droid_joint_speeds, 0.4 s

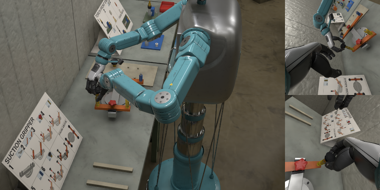R joints 49 -1 -58 69 42 -61 -5, 481 106 1014, 0 0 -100, 51 86 1, 28, tips 16 24 124, 24 67 125, 6 67 126. L joints 43 77 -56 123 76 -33 -32, 429 261 1122, 42 2 -91, -36 92 -15, 52, tips 16 -13 125, 24 -80 125, 6 -80 125. Torso joints 483. Base. Camera 20 1511 2167, 13 -77 -63, -99 -17 1

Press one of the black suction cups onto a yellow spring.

[0.00, 0.00, 0.00, -0.02, 0.00, 0.01, -0.01, 0.86, -0.003, -0.022, 0.007, 0.002, 0.012, 0.004, 0.000, 0.008, 0.004, 0.00, 0.00, 0.00, 0.00, 0.00, 0.00, 0.00, 0.46, 0.000, 0.000, 0.000, 0.000, 0.000, 0.000, 0.000, 0.000, 0.000, 0.000, 0.000, 0.000, 0.000]
